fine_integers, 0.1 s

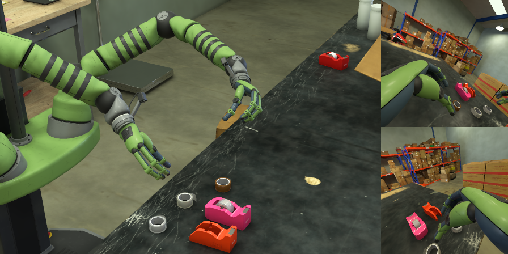R 737 -143 139, 64 23 -73, 48 -86 15, 50, tips 15 8 146, 23 73 144, 6 74 143. L 765 200 146, 6 -88 -47, -97 6 -24, 50, tips 15 -8 146, 23 -73 144, 6 -73 144. Camera 1527 -1199 986, -49 73 -48, 84 54 -3
73721,-14263,13904,-27673,-8109,-11337,5033,1524,824,14598,2335,7347,14350,598,7367,14315,76512,20028,14556,14392,-17665,11244,4984,1543,-819,14599,2277,-7304,14355,597,-7301,14363

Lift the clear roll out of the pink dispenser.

75665,-12294,12872,-27682,-6091,-12506,5137,1527,681,14558,2349,7415,14360,596,7405,14325,77135,19970,14573,13306,-16803,12264,4955,1526,-739,14575,2296,-7272,14371,595,-7268,14371
